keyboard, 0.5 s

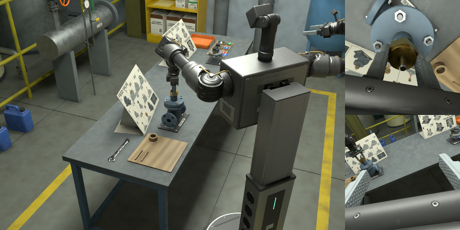R 750 725 1935, -79 29 54, 57 4 82, 110. L 4 1101 1919, 0 100 0, 7 0 -100, 40. Base. Camera 2118, 0 55 83, 100 0 0

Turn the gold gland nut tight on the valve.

L> q3 z14
